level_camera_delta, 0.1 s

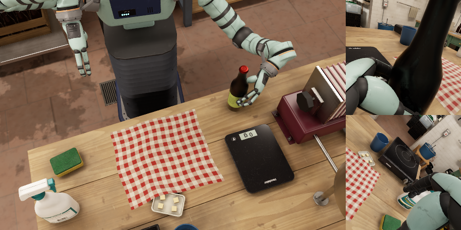R -268 733 597, -1 100 0, 16 0 -99, 81, tips 13 -10 103, 18 89 104, 3 90 105. L 197 982 638, -87 50 -5, -6 0 100, 70, tips 13 0 106, 17 -81 107, 4 -83 106. Base. Camera 1073, -3 87 49, 100 3 0

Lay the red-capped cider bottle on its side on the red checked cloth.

R500500500500500500500 L500500500500500500472t502461496i500524501m500513499 B500500500
